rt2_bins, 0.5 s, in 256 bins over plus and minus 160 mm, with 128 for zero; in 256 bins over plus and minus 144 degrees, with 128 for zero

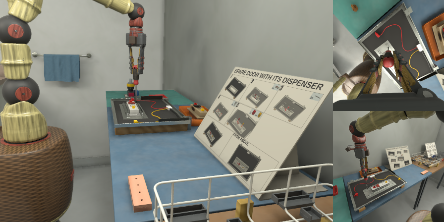R 493 244 184, 0 0 -100, 88 -48 0, 30. Camera 431 -1037 301, 17 95 -25, 99 -17 2

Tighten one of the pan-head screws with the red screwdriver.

0 128 128 132 128 128 166 255
